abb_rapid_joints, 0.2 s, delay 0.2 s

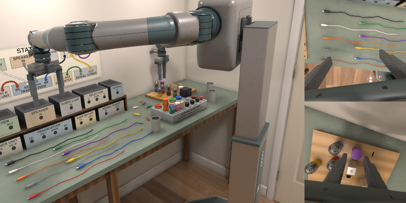R joints 55 46 -59 52 69 -80 6, 673 -552 938, -1 1 -100, -9 -100 -1, 44. L joints 91 58 -97 79 -88 84 -159, 653 501 1142, 0 0 -100, 0 -100 0, 128. Torso joints 923. Base. Camera -340 1255 1577, 49 -79 -37, -86 -51 -3
T_ROB_R: MoveAbsJ [55.5,46.2,-58.6,51.6,69.2,-79.7,6.0], vmax, fine, tool0;
T_ROB_R: g_MoveTo 44.4;
T_ROB_L: MoveAbsJ [91.2,58.4,-97.4,79.0,-88.3,83.7,-159.4], vmax, fine, tool0;
T_ROB_L: g_MoveTo 128.0;
Set_torso [923.1];
Set_base [0.0,0.0,0.0];

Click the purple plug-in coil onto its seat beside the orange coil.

T_ROB_R: MoveAbsJ [55.4,45.3,-58.7,49.5,68.7,-78.6,4.9], vmax, fine, tool0;
T_ROB_L: MoveAbsJ [91.2,58.4,-97.4,78.9,-88.2,83.7,-159.5], vmax, fine, tool0;
